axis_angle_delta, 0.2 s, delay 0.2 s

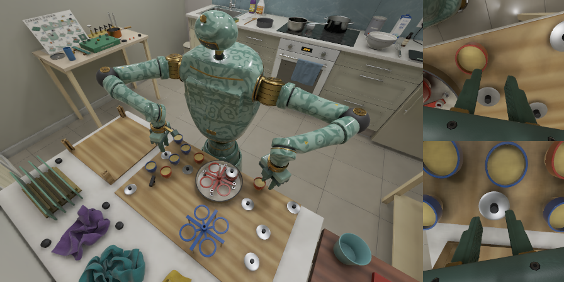R 379 -138 79, 0 0 -100, 98 21 0, 31. L 358 360 103, 0 -2 -100, 56 83 -1, 32. Base. Camera 808 335 773, -60 -31 -74, -46 89 0

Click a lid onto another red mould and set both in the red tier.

left position: 0.4 9.0 -1.5; rotation: 0.18 -0.13 0.97 2.9
base: 0.0 0.0 0.0
